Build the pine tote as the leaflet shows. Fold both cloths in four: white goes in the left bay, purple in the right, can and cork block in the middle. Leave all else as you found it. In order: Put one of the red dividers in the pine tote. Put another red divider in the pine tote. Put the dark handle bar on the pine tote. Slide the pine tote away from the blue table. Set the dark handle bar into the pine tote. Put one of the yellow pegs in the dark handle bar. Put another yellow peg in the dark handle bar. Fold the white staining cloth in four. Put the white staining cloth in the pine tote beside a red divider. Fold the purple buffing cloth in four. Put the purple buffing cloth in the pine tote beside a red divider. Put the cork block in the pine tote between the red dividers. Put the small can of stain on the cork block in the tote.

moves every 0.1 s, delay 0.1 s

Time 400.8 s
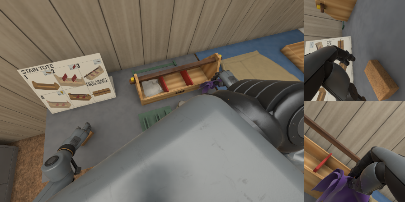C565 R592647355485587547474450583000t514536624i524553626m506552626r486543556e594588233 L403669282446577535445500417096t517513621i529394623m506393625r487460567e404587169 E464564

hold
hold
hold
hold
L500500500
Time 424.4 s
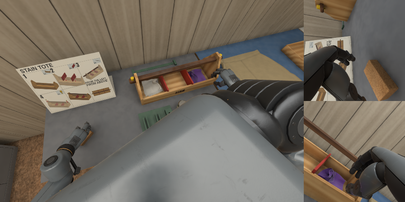C565 R592647358484585550475448582020t517528624i525565625m506565625r487540566e593590235 L403669282447577535445500417096t517513621i529394623m506393625r487460567e403587170 E464564

R496526531507500502500t500506500i499495500m500494500
R496526531507500502500t500506500i499494500m500494500
R494525530506500502500t500506500i499494500m500494500
R494523529505500501500t500506500i499494500m500494500
R493521528t500506500i499494500m500494500
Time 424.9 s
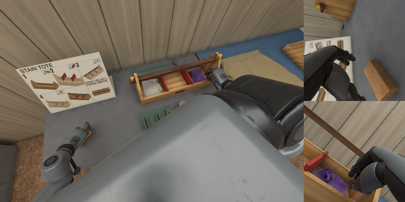C565 R590661375481578560477437574001t517538624i524556625m506556625r487540566e583607252 L403669282447577535445500417096t517513621i529394623m506393625r487460567e403587170 E464564

R492520528t500504499i500497499m500498499
R492520526498500499500t501509497i500495498m500496498r500500499
R493519522496500499500t501511496i499494498m500495498r500500497
R494517518t501511496i499493498m500495498
R494516515497501499500t501504499i500497499m500498500r500500497
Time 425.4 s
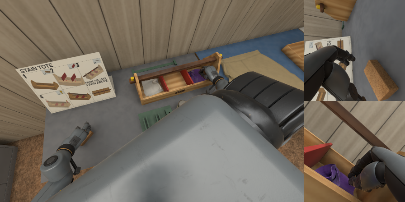C565 R586671388481580558476439576000t516543623i524553625m506551624r487540564e579611268 L403669282447577535445500417096t517513621i529394623m506393625r487460567e403587169 E464564

R492513510i500497499r500500497
R490509506r500501498
R487506502t501504499m500499499
R485502500i500497499r500501500
R485501499r500500501
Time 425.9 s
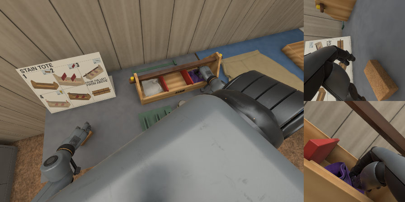C565 R580676391482581556477441577000t517542624i524553625m506551624r487541561e575613272 L403669282447577535445500417096t517513621i529394623m506393625r487460567e403587170 E464564

R485501499t501509497i500495498m500497498
R486501500t502514495i499492497m500494497r500500499
R486501500r500500497
R486502500t502513495
R487501500r500501497
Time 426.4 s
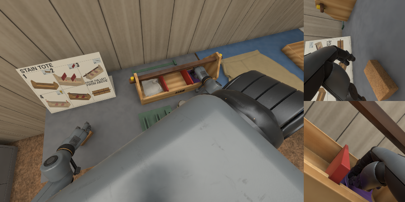C565 R572677391482581556477441577000t517543623i524553625m506550624r487541559e572614270 L403669282447577535445500417096t517513621i529394623m506393625r487460567e403587170 E464564

R492496497
R498492493r500501498
R503490491r500501499
R504490491r500501499
R502493495
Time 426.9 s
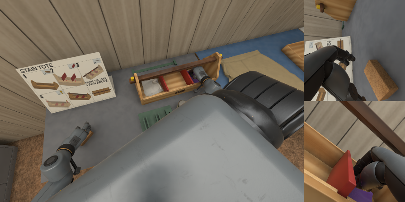C565 R571673388482581556477441577000t517544623i524553625m506550624r486543557e574613265 L403669282447577535445500417096t517513621i529394623m506393625r487460567e403587170 E464564

hold
R500500500t501509497i499494498m500497499
Rr500500501
Rt501506498i500495498m500498499r500500499
Rt501502499i500498499m500500499r500499502
